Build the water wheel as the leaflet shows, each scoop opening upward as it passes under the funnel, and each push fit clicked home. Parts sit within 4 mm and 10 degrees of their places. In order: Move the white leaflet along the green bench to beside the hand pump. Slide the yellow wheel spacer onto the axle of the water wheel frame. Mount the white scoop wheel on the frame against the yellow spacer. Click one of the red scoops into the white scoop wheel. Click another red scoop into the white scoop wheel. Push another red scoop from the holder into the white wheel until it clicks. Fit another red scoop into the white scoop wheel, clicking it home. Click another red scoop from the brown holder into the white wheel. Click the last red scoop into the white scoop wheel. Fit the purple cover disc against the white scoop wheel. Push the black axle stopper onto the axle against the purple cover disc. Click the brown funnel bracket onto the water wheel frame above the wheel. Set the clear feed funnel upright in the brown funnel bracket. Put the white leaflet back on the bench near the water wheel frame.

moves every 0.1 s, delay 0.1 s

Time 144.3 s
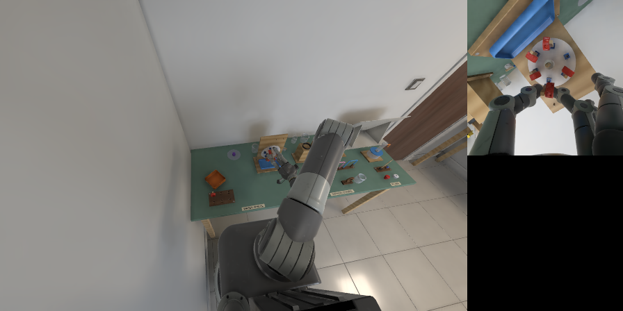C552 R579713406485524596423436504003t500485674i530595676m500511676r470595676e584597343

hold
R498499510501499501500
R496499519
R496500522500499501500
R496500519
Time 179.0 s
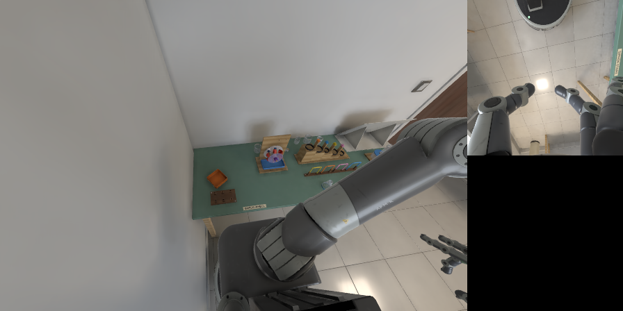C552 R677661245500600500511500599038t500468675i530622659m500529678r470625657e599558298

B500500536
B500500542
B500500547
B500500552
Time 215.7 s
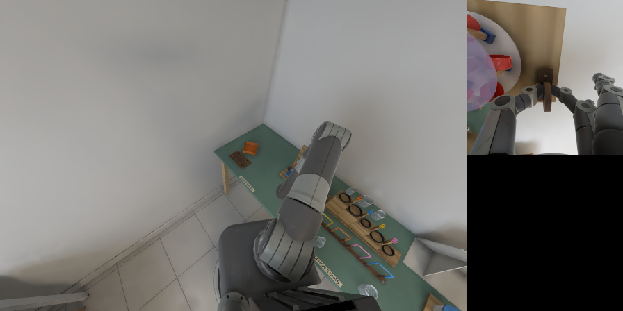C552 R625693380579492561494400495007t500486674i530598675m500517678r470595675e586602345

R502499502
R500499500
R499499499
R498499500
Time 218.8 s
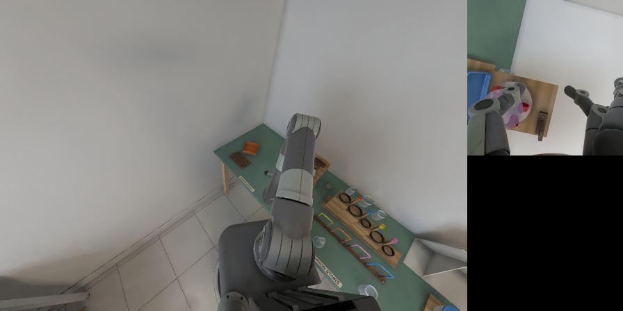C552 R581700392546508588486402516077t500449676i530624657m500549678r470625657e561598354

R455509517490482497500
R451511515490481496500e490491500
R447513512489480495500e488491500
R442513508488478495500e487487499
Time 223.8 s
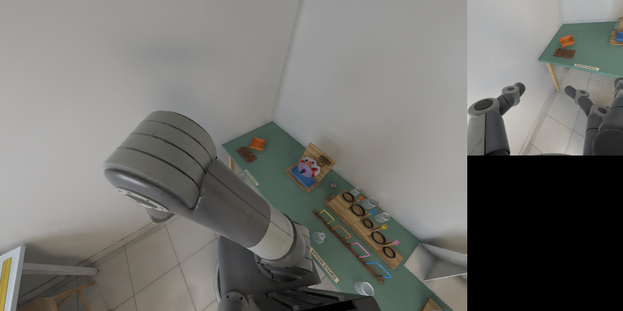C552 R456669349524555580583532454077t500449676i530624657m500549678r470625657e479542275

B438497560
R501500499500499500500 B438497560
R501500500 B441497557
B448497551
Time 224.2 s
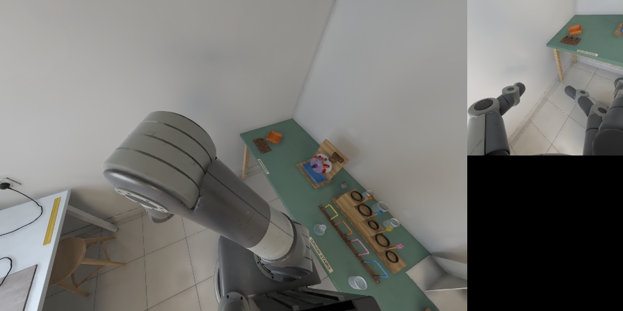C552 R456669349523555580583532454077t500449676i530624657m500549678r470625657e479542271

B457498542
B467499530
R501501503 B480499518
R501501503 B492499507
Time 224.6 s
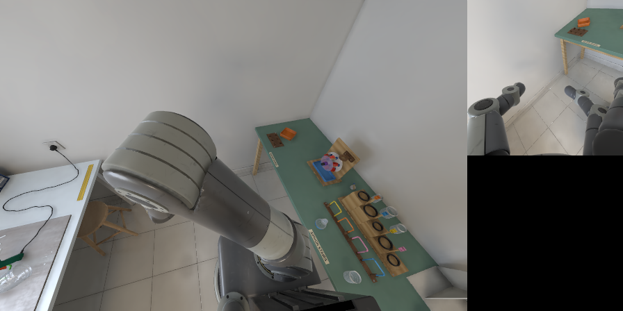C552 R456669350523554581583532455077t500449676i530624657m500549678r470625657e479542275

R501501504 B499500497
R501500503500501500500 B501500490
B501500483
B500500475
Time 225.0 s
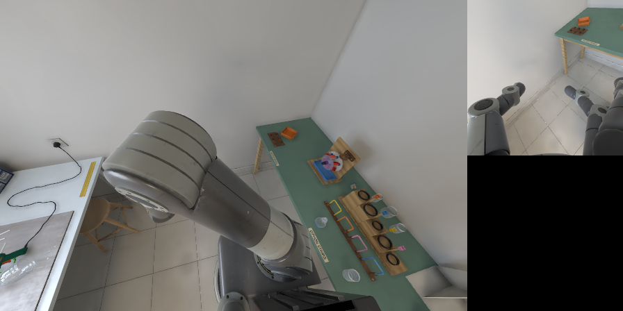C552 R456669350524554580583532454077t500449676i530624657m500549678r470625657e479543276

B500500468
R501501501 B500500461
B500500455
B500500449
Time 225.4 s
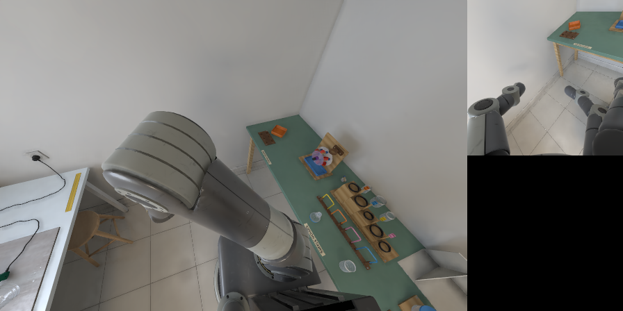C552 R456669350524554580583532454077t500449676i530624657m500549678r470625657e479543276

B500500443
R501500501 B500500438
B500500434
B500500430
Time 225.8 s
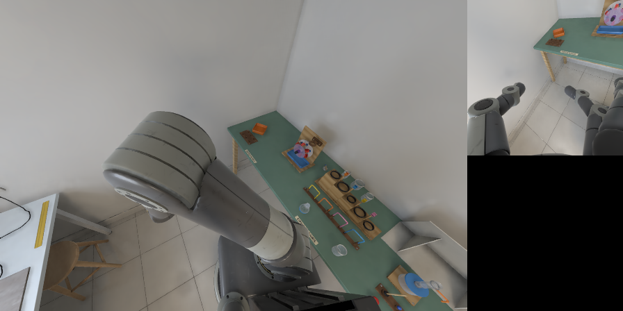C552 R456669350524554580583532454077t500449676i530624657m500549678r470625657e479543275

B500500426
B500500422
B500500420
B500500418
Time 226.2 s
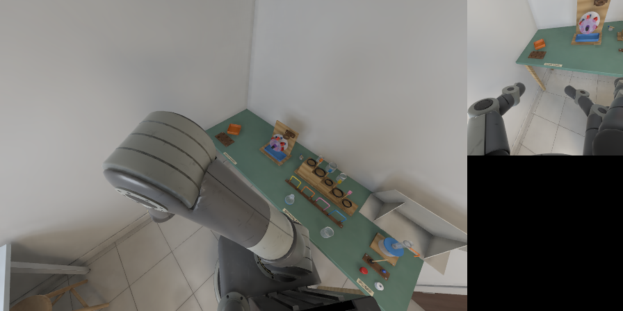C552 R457669350524554580583532454077t500449676i530624657m500549678r470625657e480543277

R501499500 B500500418
B500500416
B500500416
B500499417
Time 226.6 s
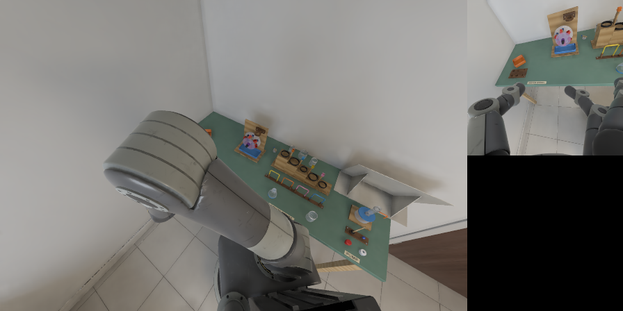C552 R457669350524554580583532454077t500449676i530624657m500549678r470625657e480542277

R500500500 B500499419
B500499421
B500499423
B499499426
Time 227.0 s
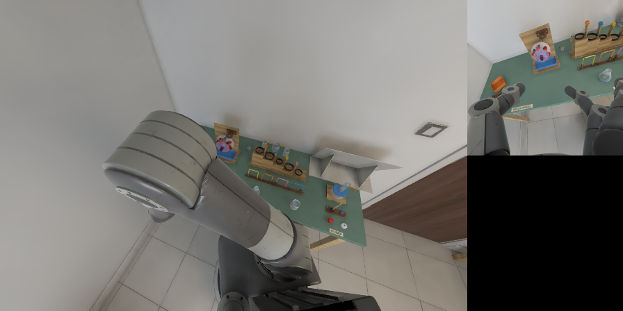C552 R457669350524554580583532454077t500449676i530624657m500549678r470625657e479542276

B499499430
B500499434
B500499440
B500499445
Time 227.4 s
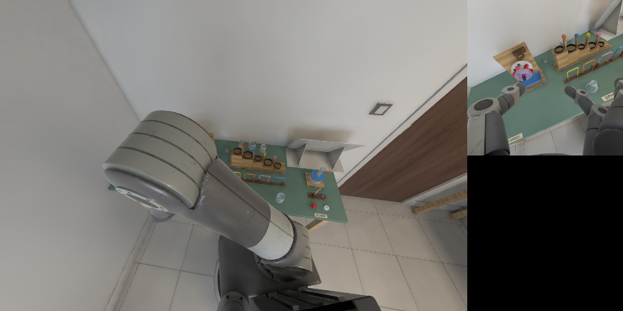C552 R457669350524554580583532454077t500449676i530624657m500549678r470625657e480542277

R500500499 B500499450
B500499456
B499499463
R499500500 B499499470
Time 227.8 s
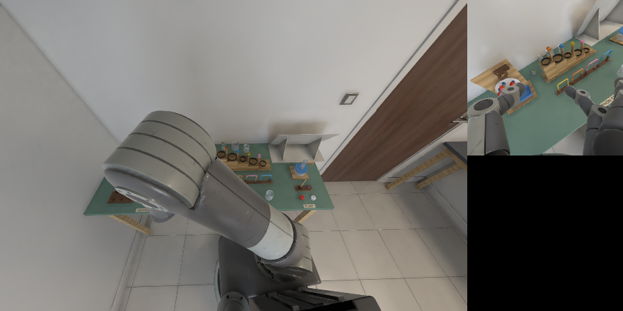C552 R457669350524554580583532454077t500449676i530624657m500549678r470625657e479543276

R499499499 B500499476
B500499483
R500500500 B500499491
hold
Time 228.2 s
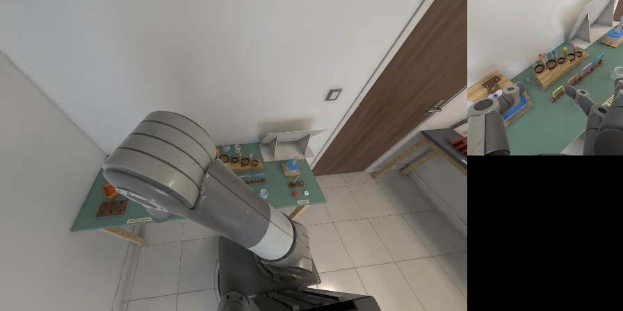C552 R456669350524554580583532454077t500449676i530624657m500549678r470625657e479543275

hold
hold
R500500500
hold
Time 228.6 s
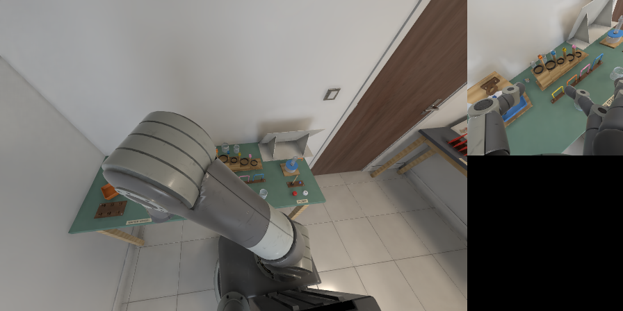C552 R456669350524554580583532454077t500449676i530624657m500549678r470625657e479543275

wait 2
R502515496499500498500 B500500500
R504531492497500495500
R506544489497500493500
R508551487496500493500
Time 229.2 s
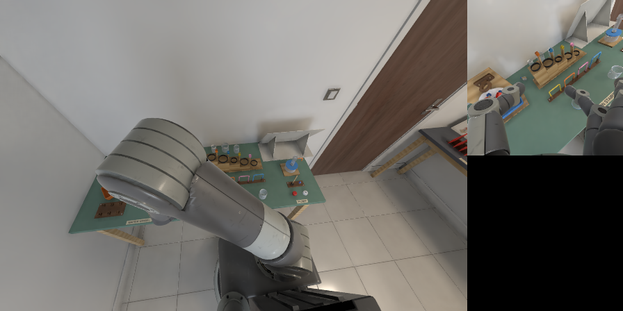C552 R457678347527555579584527453077t500449676i530624657m500549678r470625657e469550276

R510555486496500493500
R512556485495499493500
R513556485495500493500
R514555485495500492500
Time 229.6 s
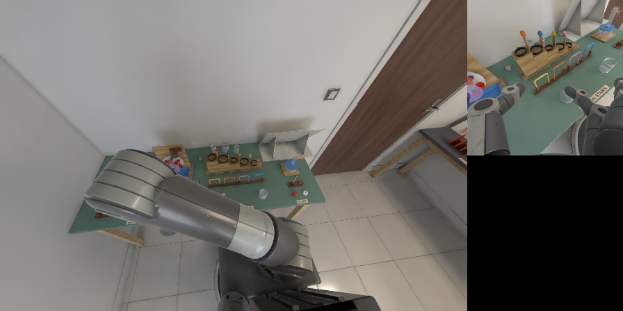C552 R462700342532556576586516452077t500449676i530624657m500549678r470625657e457564277

R516554487494500491500
R518550489493501491500e482544515
R517542494493501492500
R515532498494501493500
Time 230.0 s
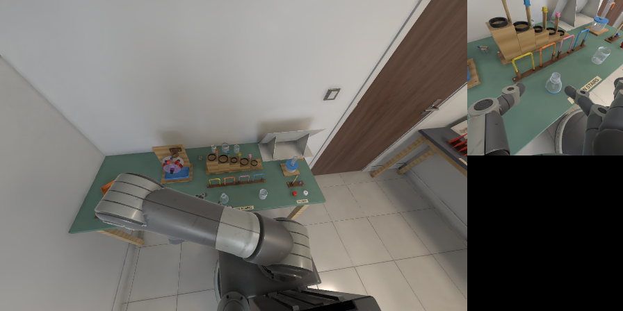C552 R470726336542557571587498450077t500449676i530624657m500549678r470625657e445590282

R511521501496500495500
R507513503497500497500
R504507503
R502503502
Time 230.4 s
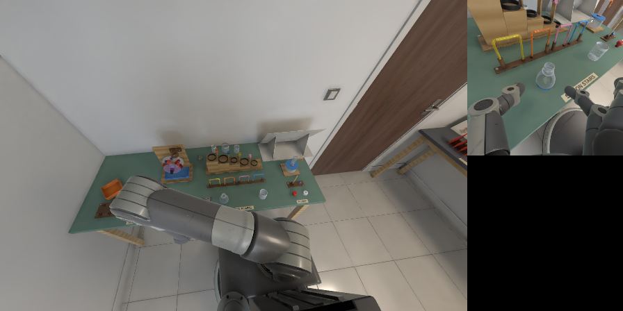C552 R474734336546557568586489450077t500449676i530624657m500549678r470625657e443596286

R501501501
R500500501500500499500
hold
R500500500
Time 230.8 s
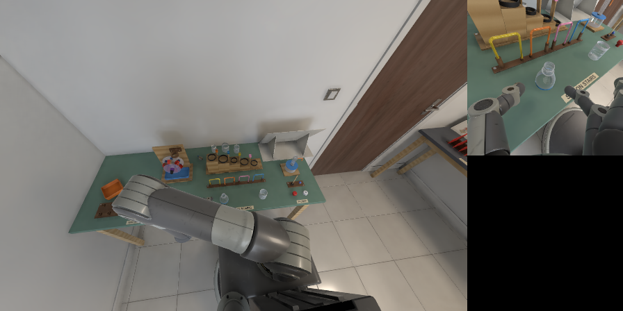C552 R474735337547557568586489450077t500449676i530624657m500549678r470625657e443597286

hold
hold
hold
R507508507499500501500
R514516514
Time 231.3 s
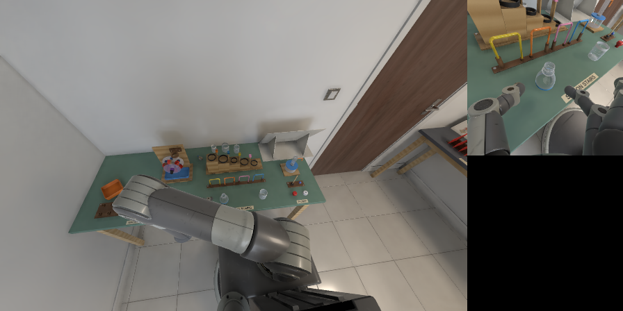C552 R475736338547557567586489450077t500449676i530624657m500549678r470625657e443598287

R516518518
R514517519
R511513516
R508509511
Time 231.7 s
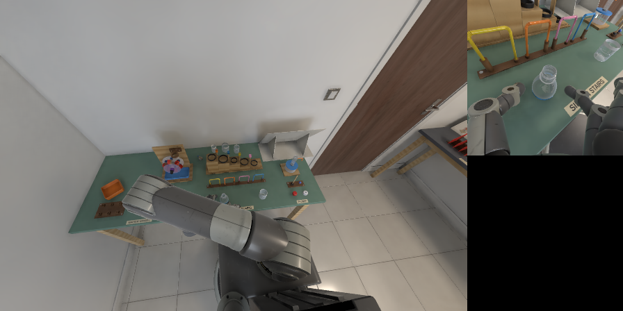C552 R481743346547558567586489450077t500449676i530624657m500549678r470625657e443605292

R505505506
R503503503
hold
hold
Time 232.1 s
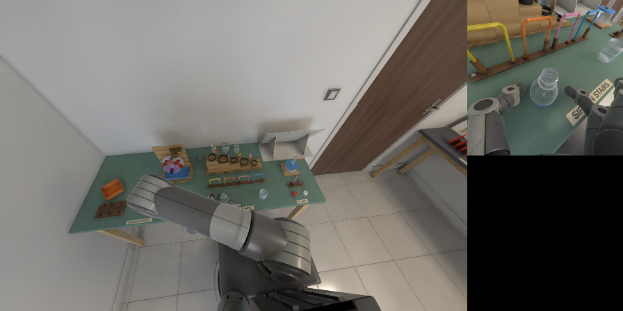C552 R483745347546558567586489450077t500449676i530624657m500549678r470625657e443607293

Rt500504500m500496500
Rt500512500m500488500
Rm500488500
Rt500512500m500488500
Rt500513500m500488500
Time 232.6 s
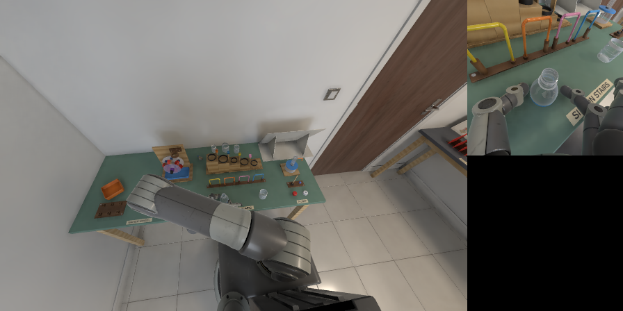C552 R483745347546558567586489450055t500459676i530624657m500537678r470625657e443607293

Rt500513500m500488500
Rt500502499i500499501m500496499r500499501
Rt500503498i500497503m500491497r500494505
Rt500505497i500494505m500486495r500493506
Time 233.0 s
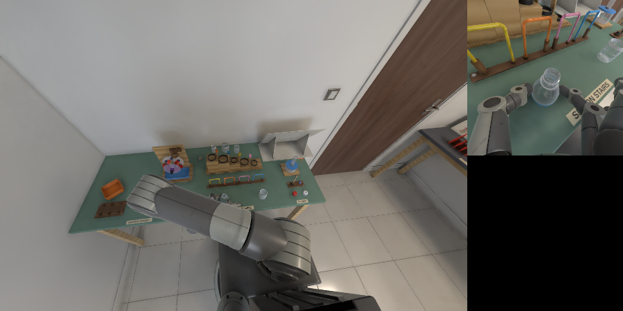C552 R483745347546558567586489450049t500463677i530623658m500535679r470623658e443607293

Ri500492506m500488497r500492506
Rt500510498i500492506m500487497r500492506
Ri500492506m500488497r500492506
Ri500492505r500492505
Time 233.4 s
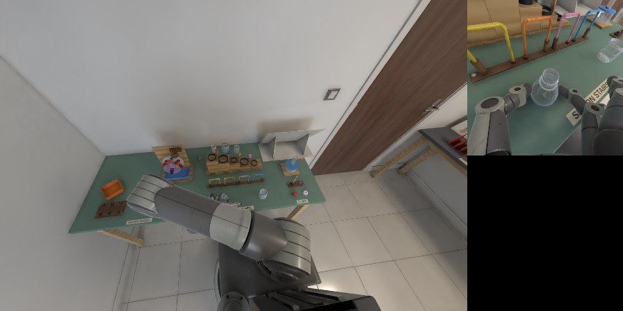C552 R483745347546558567586489450047t500463676i530614665m500533678r470613666e443607293

R500499500i500492505r500492505
R500492500t500508498i500492505r500492505
R500484500i500493504r500492505
R500478500i500493504r500492505
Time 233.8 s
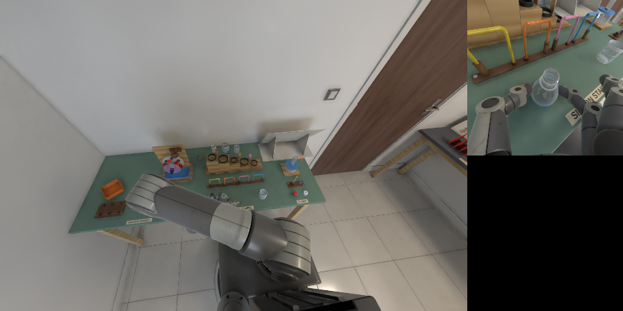C552 R483742347546558567586489450046t500464676i530605671m500533678r470604672e443603292

R500474501500499499500i500493504r500493504e506475500
R497473502501495495500e504480496
R493472503502490489500i500494503e500488488
R484467507504485483500e497491481
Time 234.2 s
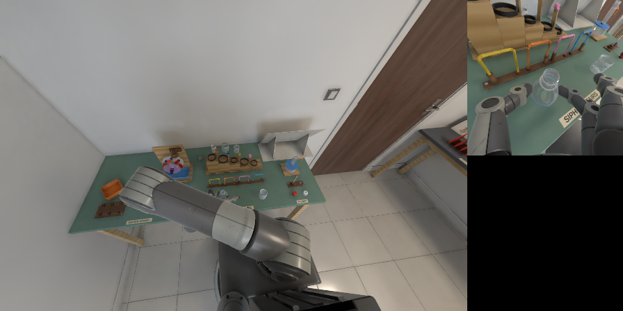C552 R481730348545554571589483457046t500464676i530597675m500533678r470597676e445594290

R476460511505482478500e497493480
R471458513505482474500e497495481
R470459515506483472500e496499482
R470461515507484471500e496502485
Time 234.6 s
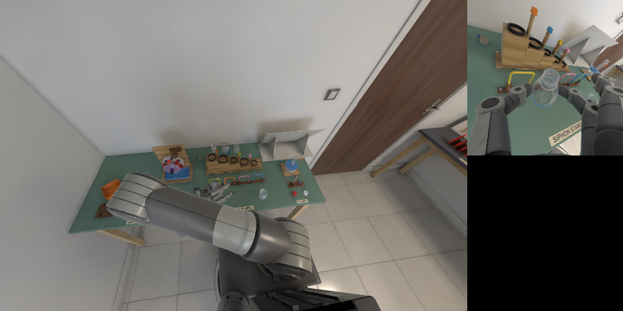C552 R469712354540533586585452479046t500464676i530595676m500533678r470597676e444591283

R470463515507485470500e496505487
R471466515507487469500
R473468514507488469500
R474471514507489469500
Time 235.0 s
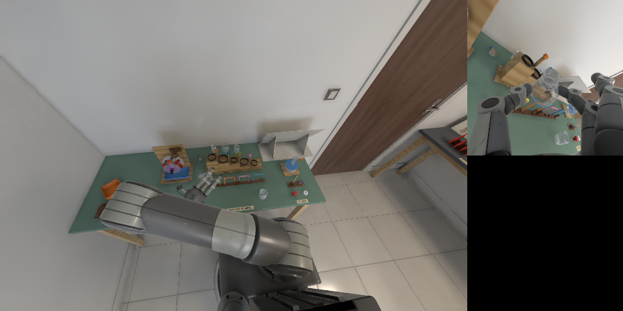C552 R458697360532512594563423488046t500464676i530595676m500533678r470597676e443591279

R474472515507491468500
R475475514508492468500
R477476514508493468500e497512502
R478478513508494468500
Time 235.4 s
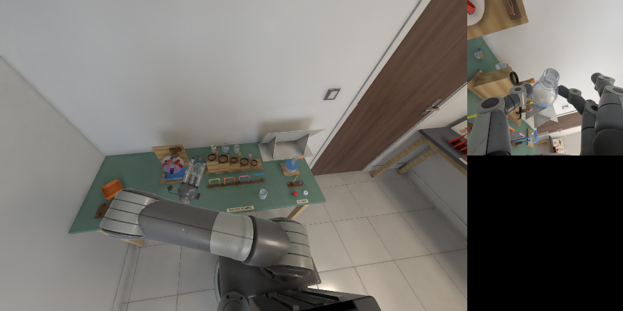C552 R446685366520489597522404485046t500464676i530595676m500533678r470597676e442595277

R478480514508495468500
R478481514509495468500
R479483514510496469500
R480486515511497469500e499512511
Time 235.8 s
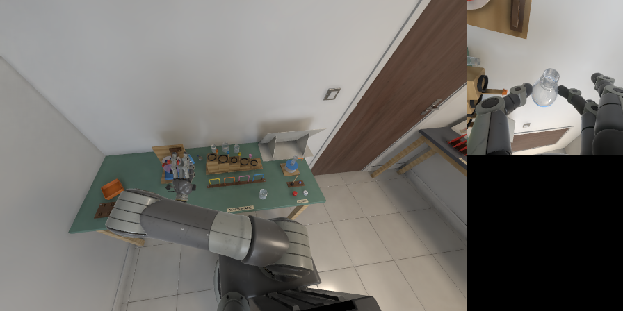C552 R436675372503472596476407473046t500464676i530595676m500533678r470597676e441599279

R480487516511497469500e500513514
R481490517512498469500e500514513
R481492516514498470500
R480495518515499471500
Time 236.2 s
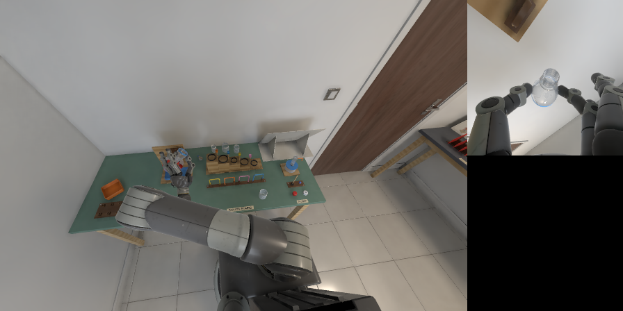C552 R426670380482456588435439456046t500464676i530595676m500533678r470597676e441607285

R480499520516499471500
R479504522518500472500
R478509524519500473500e505532523
R479515525517500477500
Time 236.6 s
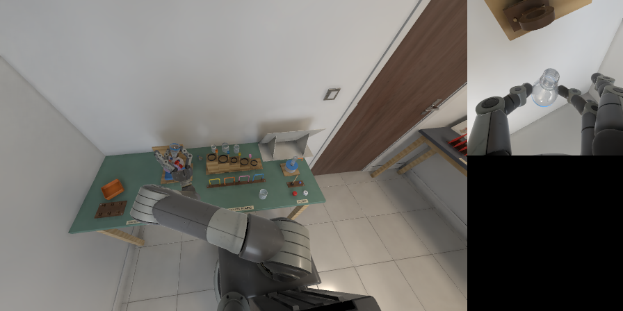C552 R415670389462446575417485446046t500464676i530595676m500533678r470597676e442619293

R483518524515500482500
R488516517510500488500
R493512510505500494500
R496507505502500497500
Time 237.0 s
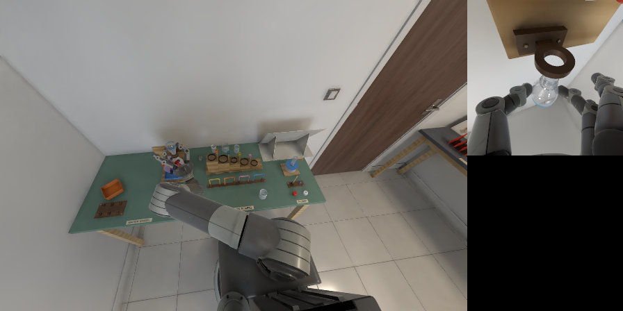C552 R409677396452442566416510447046t500464676i530595676m500533678r470597676e445632300

R499504504501500498500
R500502503
hold
hold
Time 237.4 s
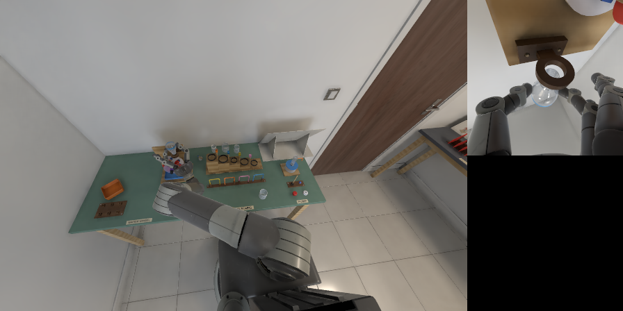C552 R409678397451442565416512447046t500464676i530595676m500533678r470597676e446633302

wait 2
R500502499
R500504498
R500505498501500500500
R500504499
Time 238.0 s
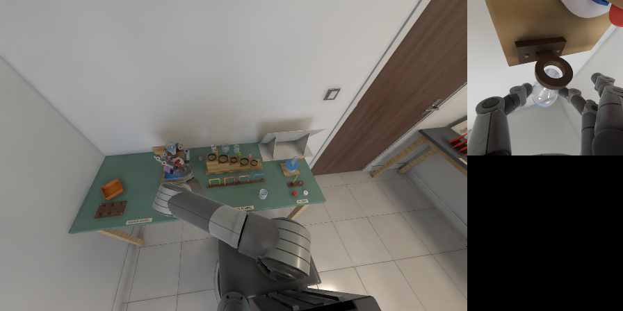C552 R409679397451442565416512447046t500464676i530595676m500533678r470597676e446635302

R501504499
R501503499
R500502500
R500501500
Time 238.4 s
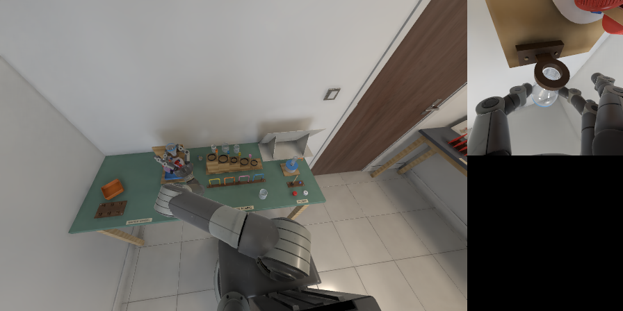C552 R409681396451442565416512447046t500464676i530595676m500533678r470597676e446636302

R501501500
hold
hold
hold
R500503500
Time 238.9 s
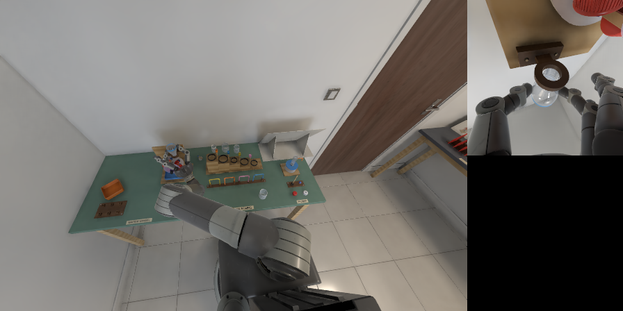C552 R409681396451442565416512447046t500464676i530595676m500533678r470597676e446636302

R500506500
R500507500
R500505500
R501504500
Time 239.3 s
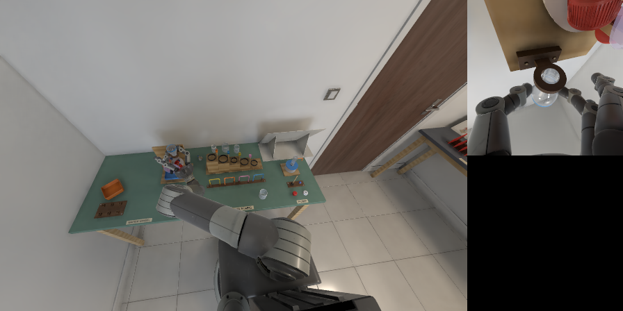C552 R409684396451442565416512447046t500464676i530595676m500533678r470597676e447639302

R501503500
R500502500
R500501500
hold
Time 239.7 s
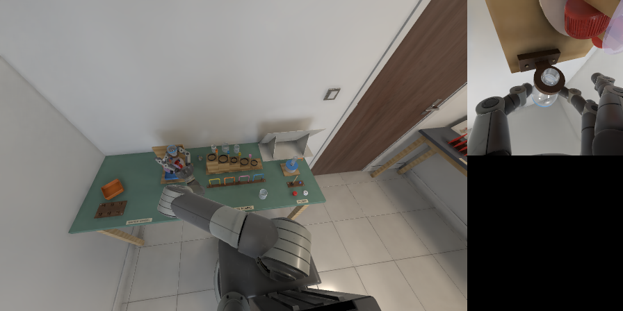C552 R409685396451442565416512447046t500464676i530595676m500533678r470597676e447640302

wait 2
Rt500504500m500493499
Rt500501500m500499500
Rt500498500m500501500
Rt500497500m500503500
Rt500496500m500503500
Rt500493500i500509496m500507500r500508496
Rt500495500i500519490r500516491
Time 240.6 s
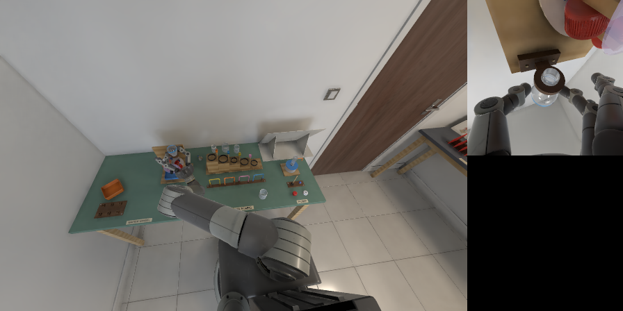C552 R409685396451442565416512447054t500460676i530595676m500537678r470597676e447640302

Rt500496500i500520488r500520487
Ri500516489r500516488
Ri500512491r500512490
R502500497t500495500i500509493m500504500r500508493
